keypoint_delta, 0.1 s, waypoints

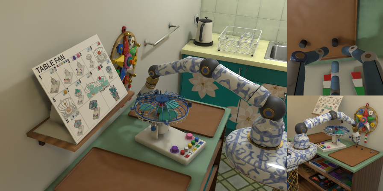R 18 940 1619, -23 96 17, -90 -14 -42, 32, tips 0 -24 146, 21 12 147, -20 12 147. Base. Camera 1007, 1 47 88, 100 -2 0

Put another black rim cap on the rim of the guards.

R497510503505501501497500497t500500500i500500500m500500501 B500500500
